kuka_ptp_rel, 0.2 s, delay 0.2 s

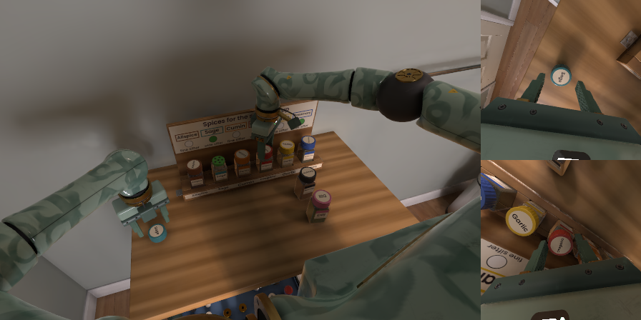R joints 92 -5 -107 39 -106 92 -31, 584 -15 110, -1 0 -100, -73 68 1, 53. L joints 70 60 -82 98 103 -93 87, 455 341 54, 0 0 -100, 34 -94 0, 60. Torso joints 375. Base. Camera 60 209 609, 70 -19 -69, -28 -96 -2

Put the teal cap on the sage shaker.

R: PTP_REL {A1 0.04, A2 0.04, A3 -0.05, A4 0.31, A5 0.00, A6 -0.07, A7 -0.71}
L: PTP_REL {A1 -0.03, A2 0.04, A3 0.02, A4 -0.02, A5 0.00, A6 0.05, A7 -0.08}
